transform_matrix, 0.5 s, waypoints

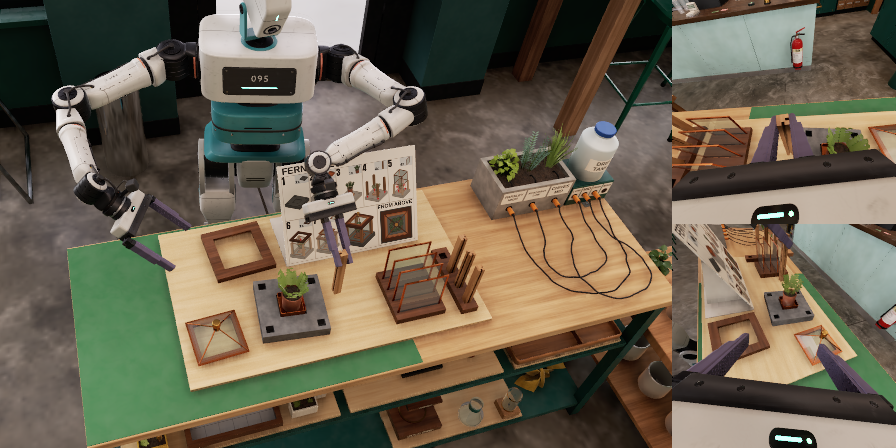R 564 -223 201, 20 76 -62, 97 -26 0, 128. L 645 199 225, 76 24 -61, 30 -95 0, 19. Base. Camera 1706 -90 1600, -65 15 -75, 11 99 11
right matrix: 0.162 0.966 0.201 0.564 0.599 -0.258 0.758 -0.223 0.784 -0.002 -0.621 0.201; gripper: 0.128
left matrix: 0.582 0.300 0.756 0.645 0.180 -0.954 0.240 0.199 0.793 -0.004 -0.609 0.225; gripper: 0.019
base: 0.000 0.000 0.000

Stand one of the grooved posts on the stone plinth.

right matrix: 0.162 0.966 0.200 0.564 0.599 -0.258 0.759 -0.223 0.785 -0.003 -0.620 0.200
left matrix: 0.602 0.111 0.791 0.721 0.070 -0.994 0.086 0.152 0.796 0.003 -0.606 0.209; gripper: 0.000
